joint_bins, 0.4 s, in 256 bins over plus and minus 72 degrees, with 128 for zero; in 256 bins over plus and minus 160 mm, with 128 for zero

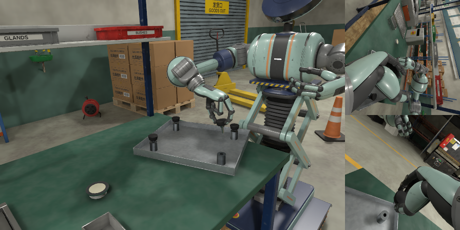R joints 77 20 -65 71 111 -75 -53, 578 14 165, -5 20 -98, -15 97 21, 30, tips 16 24 124, 24 68 125, 6 69 125, -10 43 56. L joints -19 80 20 134 141 -23 66, 419 192 310, 0 -97 26, -85 14 51, 43, tips 15 -18 124, 24 -76 126, 6 -76 126, -10 -40 66. Torso joints 259. Camera 1222 446 459, -65 -68 -33, -71 70 -4

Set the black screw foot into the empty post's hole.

131 119 120 118 118 122 123 40 128 128 128 128 128 128 128 128 128 128 128 128 128 128 128 128 128 128 128 115 128 128 128 128 128 128 128 128 128 128 128 128 128
